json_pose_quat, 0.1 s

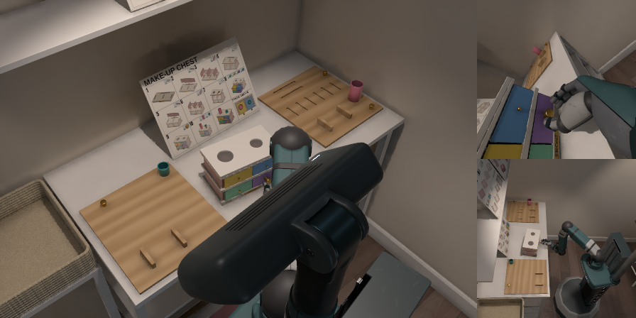R 412 -421 824, 95 -32 -1, -29 -86 -42, 31, tips 15 24 125, 24 70 125, 7 70 125. Base. Camera -147 391 1980, 45 -52 -73, -75 -66 0
{"arm": {"position": [0.412, -0.421, 0.824], "rotation": [0.039, -0.659, 0.262, -0.704], "gripper": 0.031, "thumb": [0.015, 0.024, 0.125], "index": [0.024, 0.070, 0.125], "middle": [0.007, 0.070, 0.125]}, "base": [0.000, 0.000, 0.000]}

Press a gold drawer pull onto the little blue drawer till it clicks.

{"arm": {"position": [0.391, -0.410, 0.835], "rotation": [0.030, -0.659, 0.266, -0.703], "gripper": 0.032, "thumb": [0.015, 0.023, 0.124]}}
